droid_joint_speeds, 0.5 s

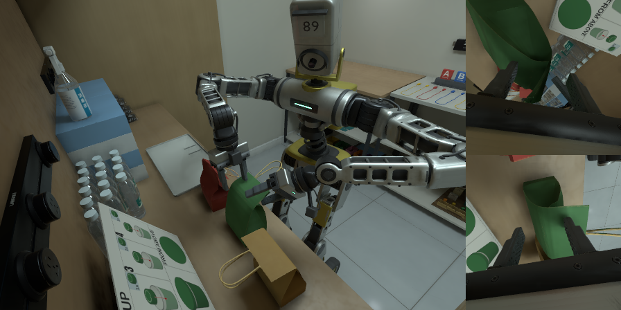R joints 107 12 -97 77 -70 81 -18, 480 21 1086, 2 17 -99, -99 14 0, 61. L joints 101 64 -106 124 -106 25 -45, 473 110 1074, 54 -66 -52, 63 -9 77, 75. Torso joints 446. Base. Camera 818 458 1574, -50 -65 -57, -74 66 -9

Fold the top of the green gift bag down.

[-0.06, 0.02, -0.07, 0.09, -0.05, -0.12, 0.04, 0.41, 0.18, 0.29, 0.04, 0.13, 0.53, 0.22, -0.46, 0.00, -0.001, 0.000, 0.000, 0.000]
